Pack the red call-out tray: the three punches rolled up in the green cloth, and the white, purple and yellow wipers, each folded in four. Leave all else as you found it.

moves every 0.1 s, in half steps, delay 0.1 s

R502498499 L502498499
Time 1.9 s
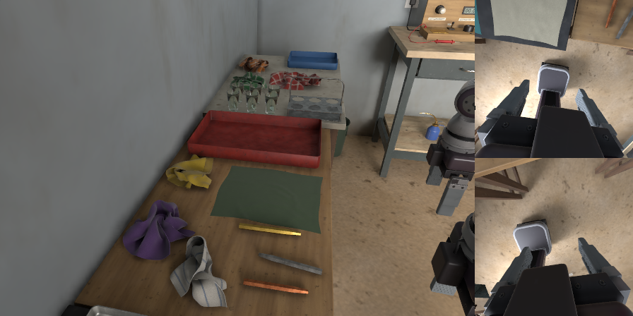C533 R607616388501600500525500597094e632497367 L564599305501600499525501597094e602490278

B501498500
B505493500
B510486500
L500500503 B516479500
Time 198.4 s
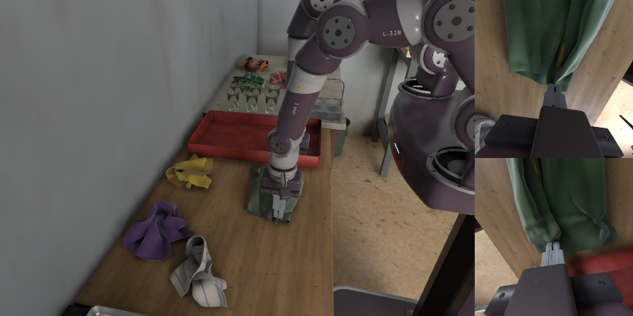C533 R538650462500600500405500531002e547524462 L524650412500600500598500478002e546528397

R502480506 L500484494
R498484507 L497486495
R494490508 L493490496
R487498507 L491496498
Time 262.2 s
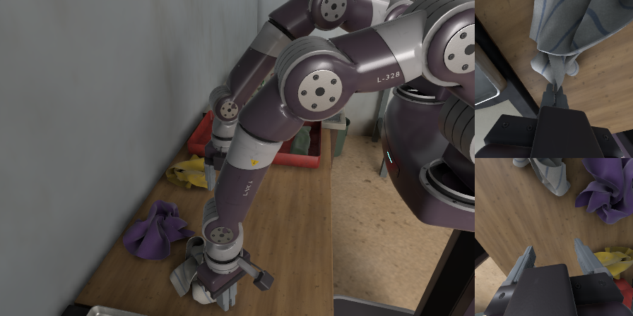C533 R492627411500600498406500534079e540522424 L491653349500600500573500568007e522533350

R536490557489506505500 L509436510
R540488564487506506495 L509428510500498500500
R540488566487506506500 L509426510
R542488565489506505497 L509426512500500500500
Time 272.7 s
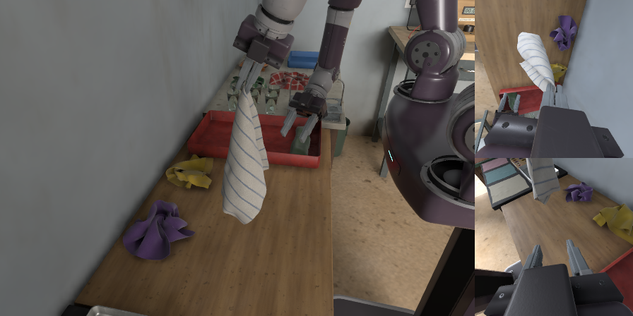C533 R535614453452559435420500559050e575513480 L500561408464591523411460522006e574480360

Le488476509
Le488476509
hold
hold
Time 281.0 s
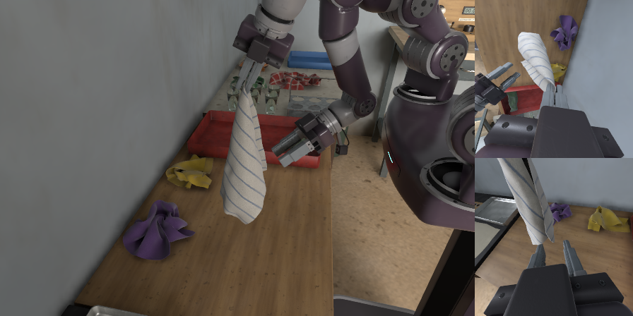C533 R521610418418553478474500596038e548513426 L500560408465591523411460521006e574480361

R472514487496500516497
R468516488496500518500
R466514490496500518500 L502498499
R471512491496502516500
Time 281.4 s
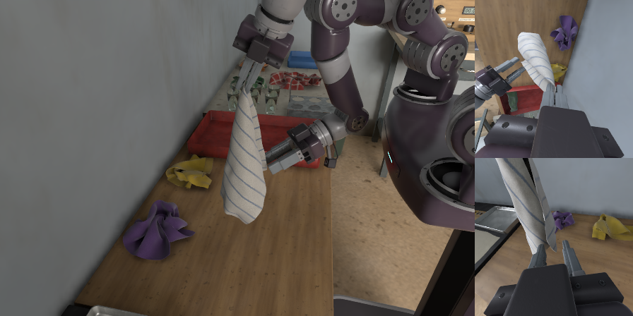C533 R514613415413543476474500596035e544522423 L500560408465591523411460521006e574480361

R476510494497502513500
R484506496498502509500
R491502498499500504500
R498500499499500502500
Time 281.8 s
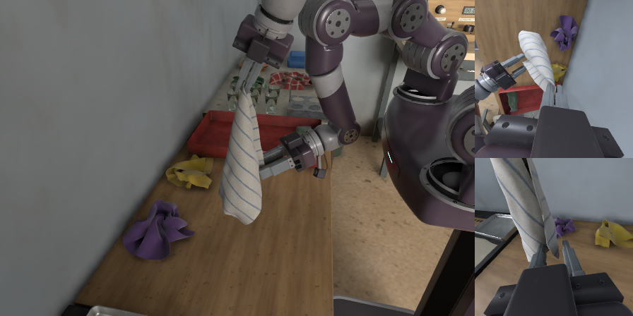C533 R509615414409535477475500597035e542529422 L500560408465591523411460521006e574480361

hold
hold
hold
hold
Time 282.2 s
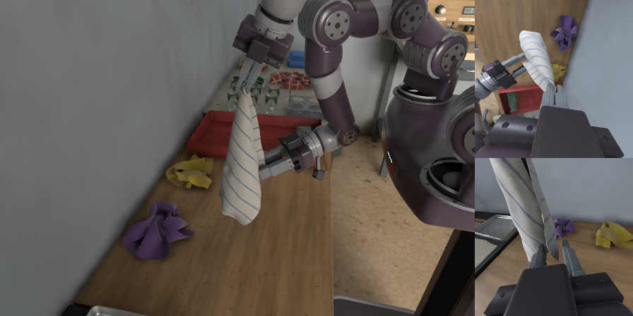C533 R508615414409534476475500597035e542530422 L500560408465591523411460521006e574480361

hold
hold
hold
hold
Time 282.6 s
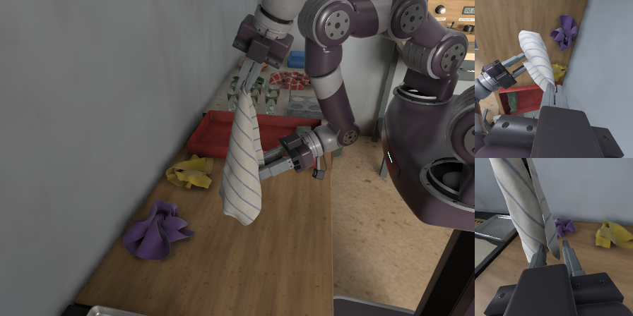C533 R508615414409534476475500597035e542530422 L500560408465591523411460521006e574480361

hold
hold
hold
hold
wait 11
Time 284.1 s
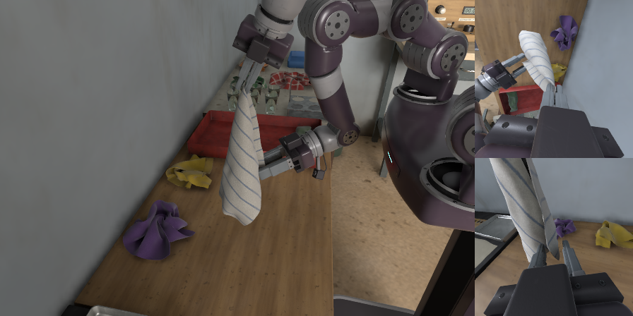C533 R508615414409534476475500597035e542530422 L500560408465591523411460521006e574480361

hold
hold
hold
hold
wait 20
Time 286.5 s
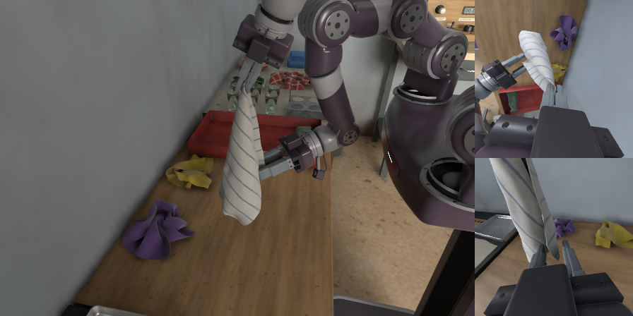C533 R508615414409534476475500597035e542530422 L500560408465591523411460521006e574480361

hold
hold
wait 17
R502498499500500500465
hold
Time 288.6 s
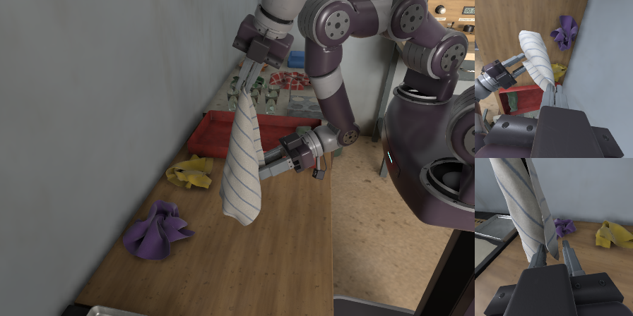C533 R508615414409534476475500597035e542530422 L500560408465591523411460521006e574480361

hold
hold
hold
hold
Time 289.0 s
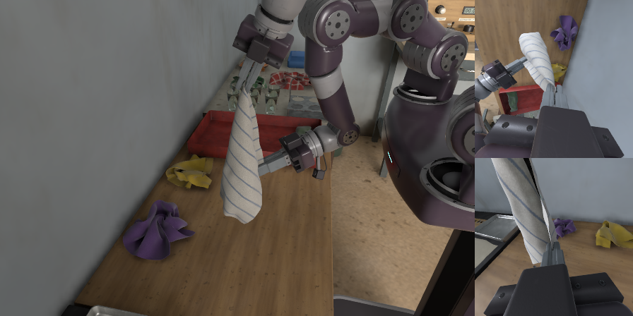C533 R508615414409535476475500597002e542530422 L500560408465591523411460521006e574480361

hold
hold
hold
hold
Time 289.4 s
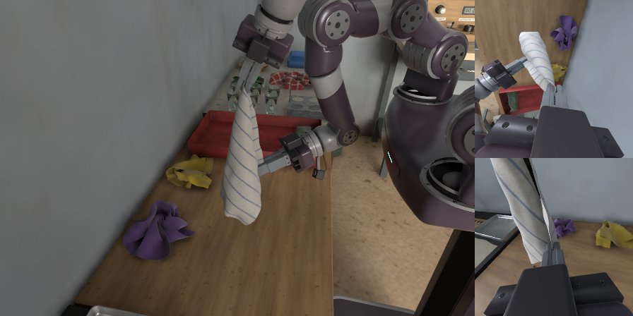C533 R508615414409535476475500597002e542530422 L500560408465591523411460521006e574480361

hold
hold
hold
hold
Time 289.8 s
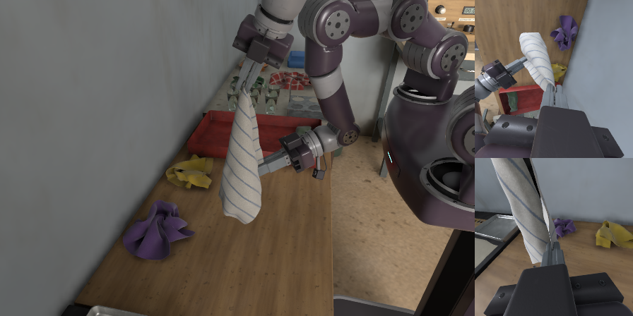C533 R508615414409535476475500597002e542530422 L500560408465591523411460521006e574480361

hold
hold
hold
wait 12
R500496506504500499500 L502500499
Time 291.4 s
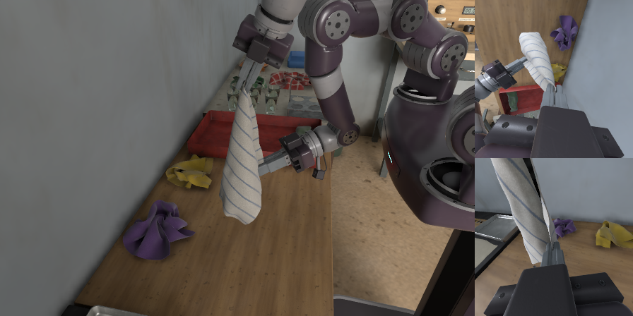C533 R508615414409535476475500597002e542530422 L500560408465591523411460521006e574480361

R499494511508498498500 L499502496
R498490517514498496500 L498506492498498501500
R496486524519498495500 L497508490
R494482531523498492500e516450531 L495510489498500499500e487494506
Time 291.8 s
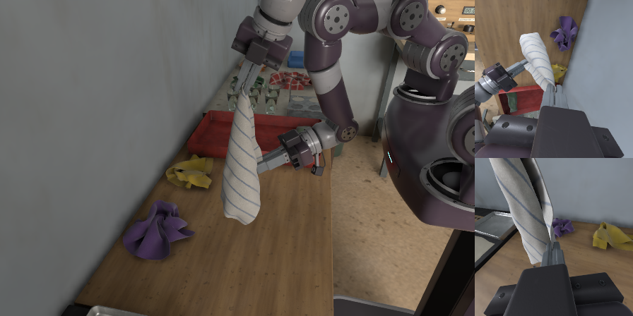C533 R508614415410536477474497596002e542527424 L499561407465591523410460520006e573480361

R493482535527496491500 L494510487495500497500
R493480535528496490500 L492512486
R493480535528496488500 L492514486496498499500
R495478535528496488500 L494514485496498499500
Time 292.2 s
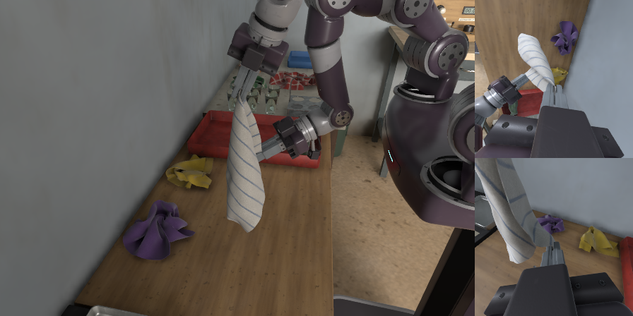C533 R506611422413545482471481594002e545516431 L498564405466592520410462521006e571479362

R497478534528494490500 L496514486495500497500
R500478531527492491500 L499514488497500497500
R502478531526490489500 L499516490497500495500
R503478528526488489500 L499518490497500495500
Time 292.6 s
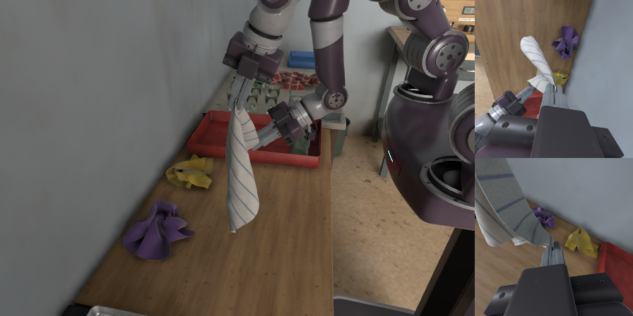C533 R505607429417554488465465586002e550506436 L496567402468593518409464522006e568480362

R505478528526488489500 L499518490495500495500
R505478528526490489500 L501518489495498495500
R505478528526490489500 L501516489497498495500
R505478528524488489500 L500516492497500495500
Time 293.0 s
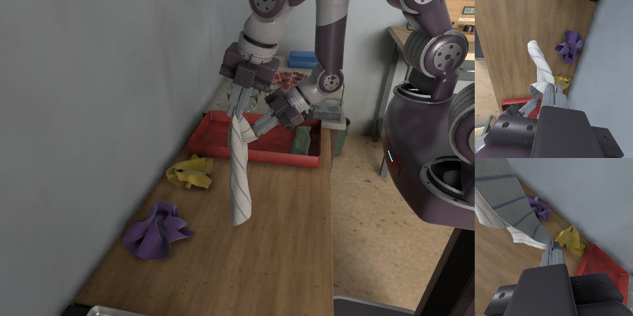C533 R505602436423564493453451573002e556496441 L496572400472595514407470522006e565482364

R505476526524488489500 L500518492497500495500
R506474523524486489500 L502520491497500495500
R508474521524486489500 L504520493497500495500
R509472518522484488500 L505522495497500495500
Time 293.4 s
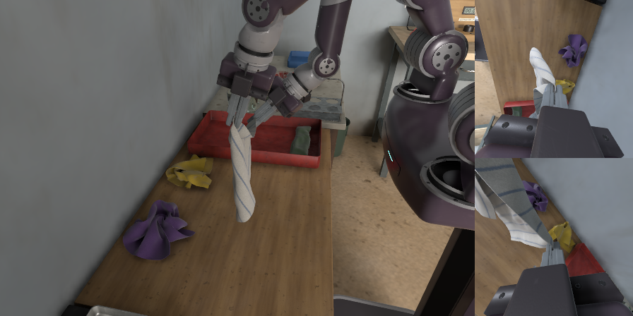C533 R506597442429570498442443558002e563489443 L495576398476596512406474523006e562483365

R508472514522482488500 L505524495497500495500
R507470513520482489500 L505524495497500495495
R509472512517482487500 L505524495497500495500
R509474512518484489500 L505522497
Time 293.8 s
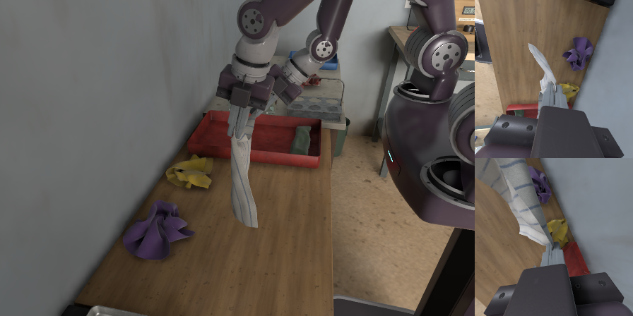C533 R508591445435576501431440540002e571483444 L496581397481598509405479524004e558485366

R509478510516486490500 L505518497499500496500
R505482505511490493500 L503512497
R505488503507492496500 L501508498499500498500
hold
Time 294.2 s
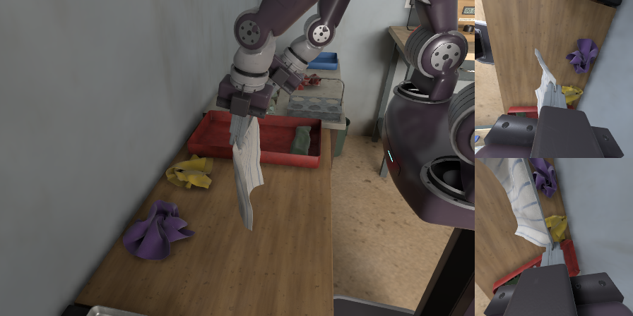C533 R509587448441580503423442526002e577480445 L496586396483598508405482524002e556487367

hold
hold
hold
hold
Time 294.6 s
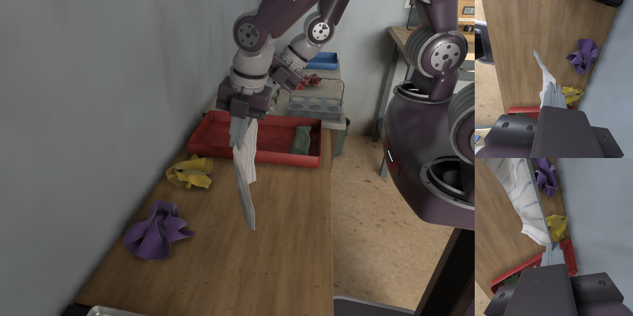C533 R509586448441581503422442524002e578479445 L496586396484598508404483524002e555487367

L502498501
hold
L502498499
hold
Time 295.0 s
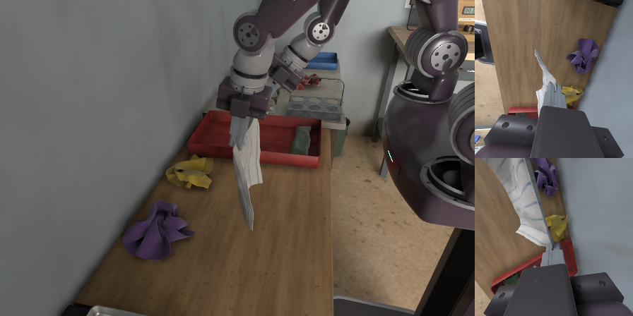C533 R509586448441581503422442524002e578479445 L496586396484598508404483524002e556487368

hold
hold
hold
hold
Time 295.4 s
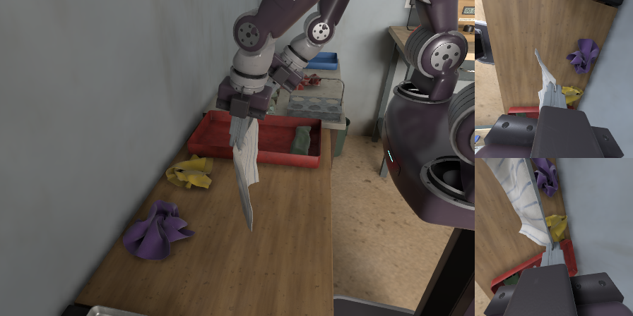C533 R509586448441581503422442524002e578479445 L496586396484598508404483524002e556487368

hold
hold
hold
hold
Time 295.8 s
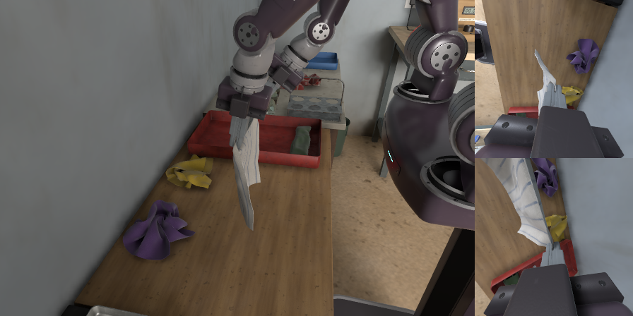C533 R509586448441581503422442524002e578479445 L496586396484598508404483524002e556487368

hold
hold
hold
hold
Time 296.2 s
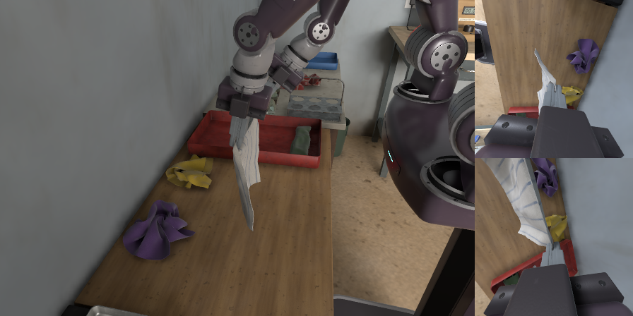C533 R509586448441581503422442524002e578479445 L496586396484598508404483524002e556487368

hold
hold
hold
R508502498 L508502498498500499500
R514506496 L514506496
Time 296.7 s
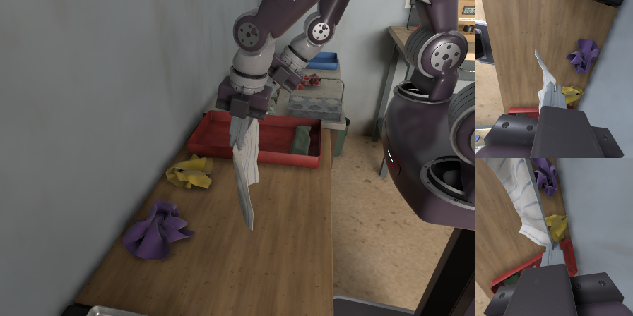C533 R509586448441581503422442524002e578479445 L496586396484598508404483524002e556487368

R524512496 L523512492497500495500
R533518493498500499500 L532518489496500493500
R543524491 L542524487496500491500
R546528488 L546528486496500491500
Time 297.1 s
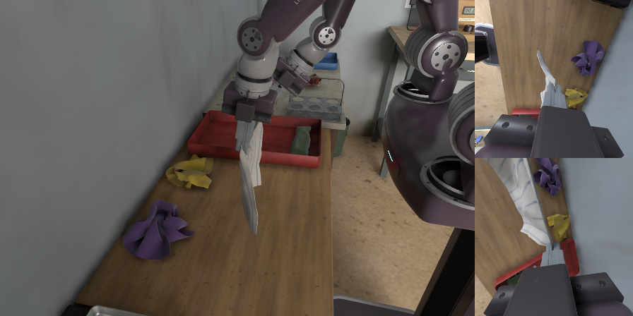C533 R514589447441581503422442524002e577480444 L501589395487599506404486524002e556487368

R541530489498500501500 L538532488496500491500
R530532494 L527532491496502493500
R512536499499500502500 L510536497497502495500
R495540503501498504500 L494538502499500496500
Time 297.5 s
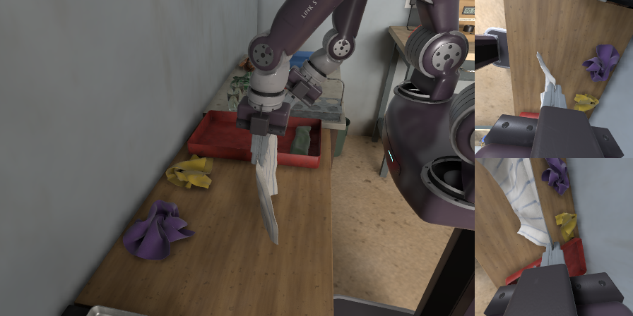C533 R522596445441581502422443525002e574482444 L508596392493600503403493525002e555488369

R477540508502500506500 L476540504
R467540509502500506500 L467540507
R463538510502500506500 L461538508501500504500
R460536513502500508500 L459536511
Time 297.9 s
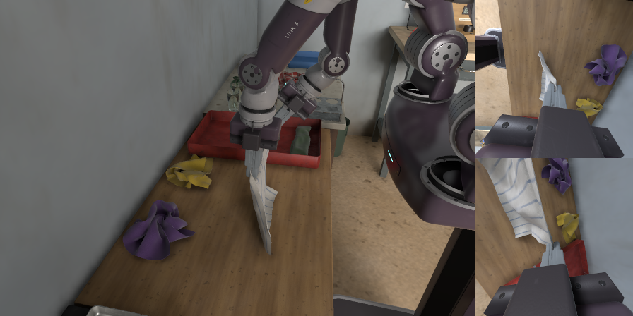C533 R517605446439579501424440525002e562491445 L504605393496600502403495525002e548494372

R460534513504502507500 L459534511501500504500
R460534513503502505500 L459534509502500506500
R457534511502500506500 L457534509
R457534511502500508500 L457534511502500506500
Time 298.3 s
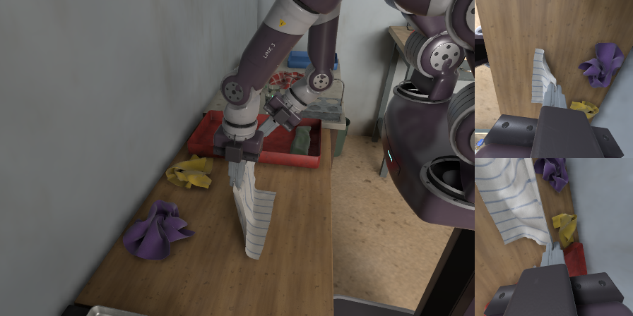C533 R508613448435576503427437524002e553500446 L495613396494600503403493525002e540502375

R458534513502502508500 L457536511502500506500
R458536513504502507500 L457536509502500506500
R460536513503500505500 L457534509
R459534511502500506500 L457532511502500506500
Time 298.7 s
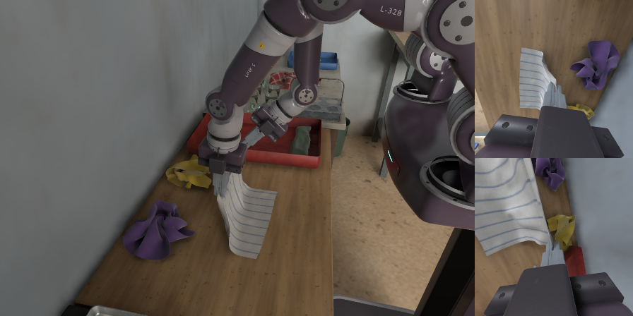C533 R499621451432573505430433524002e546510448 L486621398491600504404490525002e533511377

R463530510502500506500 L461530510
R470524510502502506500 L469526506501500504500
R479516508 L478518504501500504500
R486508504 L486508504
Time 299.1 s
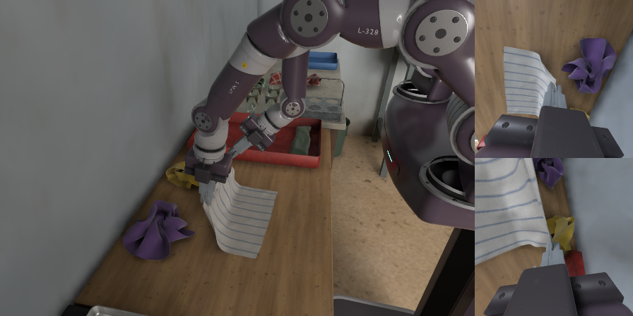C533 R492628453430571505432431523002e541519449 L478628400489599504404488525002e527519379

R494502502502500501500 L494502502
Re521510501
hold
hold
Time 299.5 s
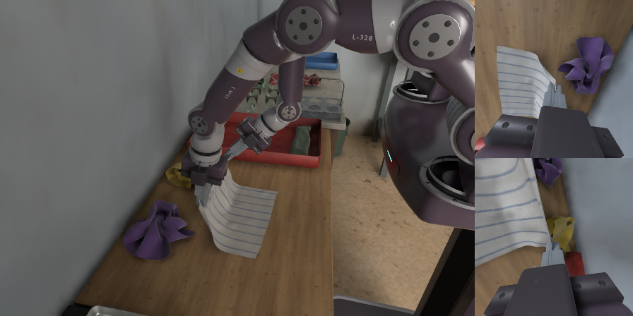C533 R489630453429570506433429523002e540521449 L475630401488599505404487525002e526521379

R506500498498500501500 L505500497
R514500496 L511502495
R523502494498500499500 L519502493499502498500
R530502490 L524504489499502496500
R538504486496502499500 L530506488497502497500
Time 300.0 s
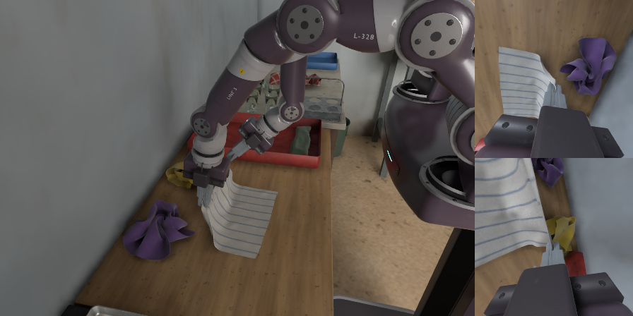C533 R491631453429570505433430524002e540521449 L477631400488599505404487526002e527521379

R542508485495502497500 L534510487497502495500
R543514484497500495500 L534514487
R540518485497500495500 L531518485499502496500
R540522485497500497500 L531524485499502496500
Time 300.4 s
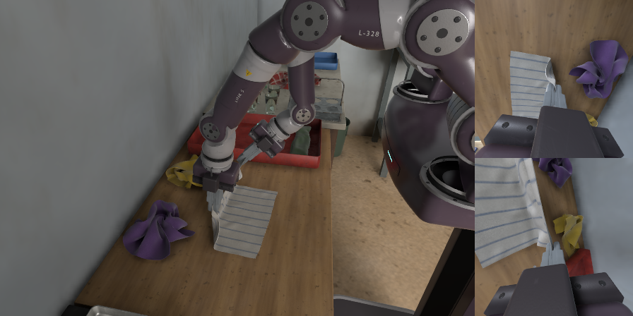C533 R498632450430572504432432526002e541522447 L483632398491600504404490527002e528520379

R538524486497500495500 L530526488497500497500
R538526486497498495500 L530528488497500497500
R538528488497498495500 L530528488
R536530488498500494500 L530530488499500496500
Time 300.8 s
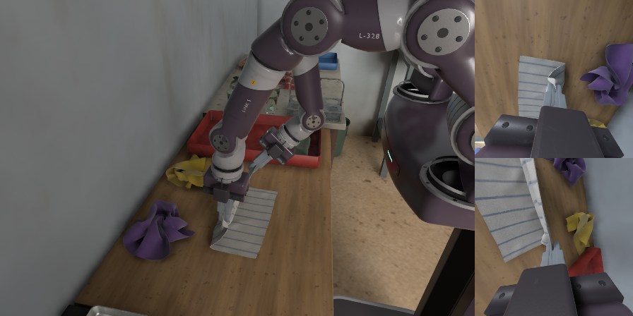C533 R507638446434575502429436528002e540526446 L490639395494600503404493528002e528522379

R534532489498500494500 L528530490497500497500
R532534489498498492500 L526534489497500497500
R530534490498498492500 L525534491497500497500
R527532491498500494500 L525532491499500496500
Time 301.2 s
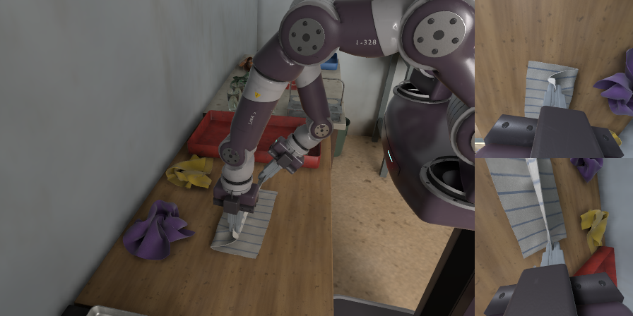C533 R514645444437578500426439528002e538533444 L496646393496600502404496528002e527526379

R523526494498500494500 L521526492499500496500
R517518495 L515518494
R512512497499500496500 L509512496498500499500
R506504498499500498500
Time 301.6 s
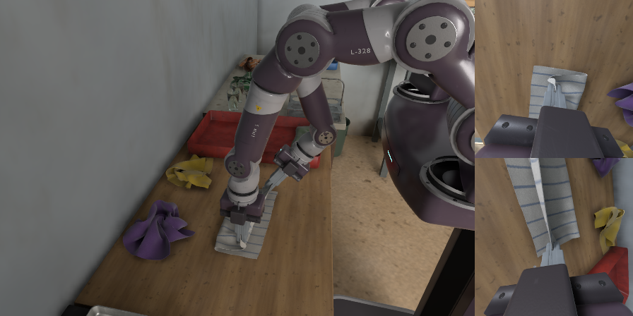C533 R519651443440580499423443529002e537538443 L500651392499600501404499528002e526530380

R504500499
hold
hold
R502498501500500500514 L502498499500500500514
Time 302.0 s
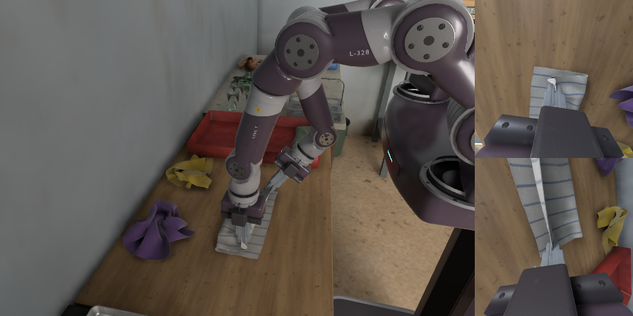C533 R520652442441581499423444529002e537539443 L500653391500600500404500528002e526531380

R504496501500500500508 L502498499500500500512
L504498499
R504494499500500500507 L506498498500500500509
R506494498 L506498498
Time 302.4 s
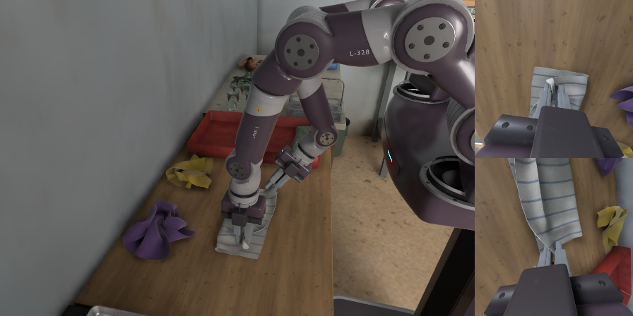C533 R520652442441581499423444529010e537538443 L501653391500600500404500528015e526531380

R508492498500500500513 L506498498500500500505
R512490497 L511496495
R518486497500500500505 L517492493500500500504
R522480498 L521486492
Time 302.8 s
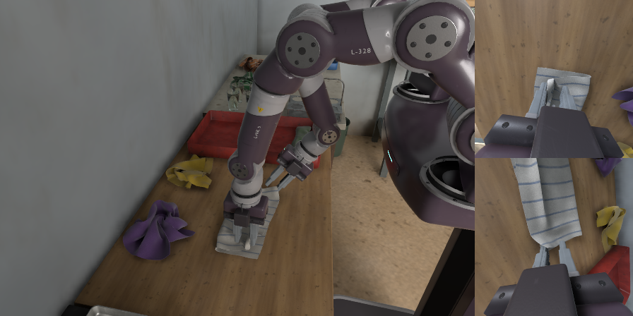C533 R522650442441581499422444529028e538537442 L502652391500600500404500528033e527530380

R520474499 L521482492
R513462503 L514468492
R506452509500500500505 L510454491
R499442513 L508446490
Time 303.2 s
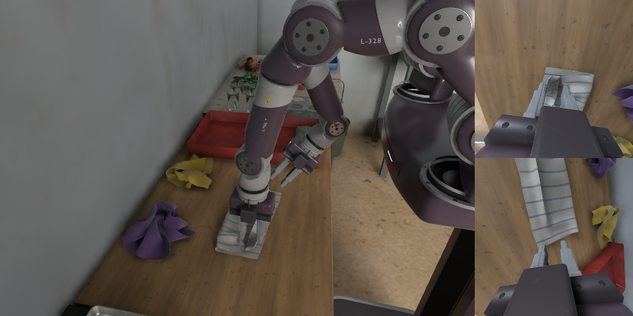C533 R525643442441581499422444529033e539532442 L506647389500600500404500528033e529525379

R497440511 L506446490
R496450509 L504454493
R496466507 L505466495
R499482504 L501482498
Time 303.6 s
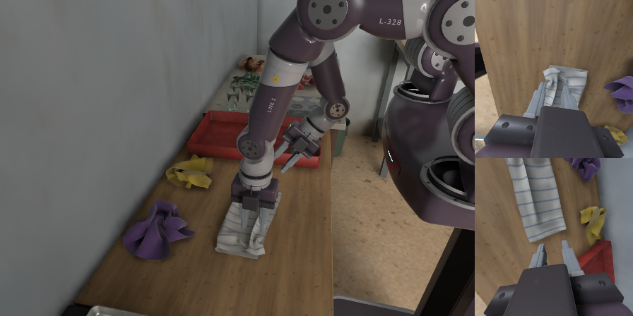C533 R525632445441581499422444529033e544519446 L506636387500600500404500528033e533516376

hold
R500498500
L502498499
hold
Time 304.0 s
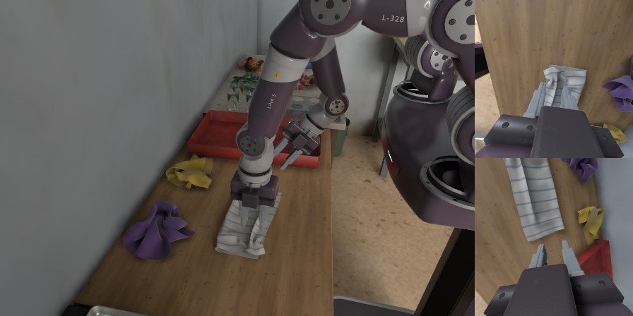C533 R524631445441581499422444529033e545517446 L506635387500600500404500528033e533514376

R500502500498504499500
R495512505492514494500
R489526511486530487500
R483536515478546479500
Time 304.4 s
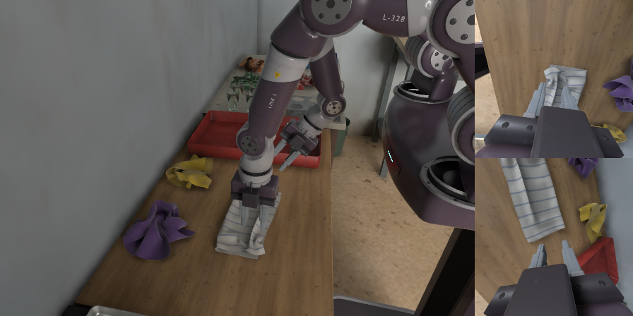C533 R523633446444583500423448537033e544517446 L506635387500600500404500528033e533514376

R479542514472560474500
R478540512470572471500
R477532506467580467500
R477522498467586467500
